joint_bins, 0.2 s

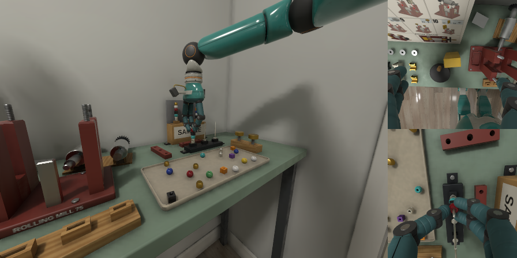R joints 128 80 -103 96 107 -76 38, 542 -304 867, 0 1 -100, 100 1 0, 4, tips 0 -11 145, 12 10 146, -12 9 147. L joints 151 73 -97 89 -60 101 -43, 509 225 1079, 0 0 -100, 0 -100 0, 126, tips 0 75 145, 12 -74 147, -12 -74 147. Torso joints 366. Base. Head -34 10. Camera 170 -52 944, 81 -55 -18, -56 -83 0

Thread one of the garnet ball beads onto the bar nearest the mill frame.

128 128 128 128 128 128 128 0 128 125 129 128 129 128 128 129 128 128 128 128 128 128 128 128 255 128 128 128 128 128 128 128 128 128 128 128 128 128 128 128
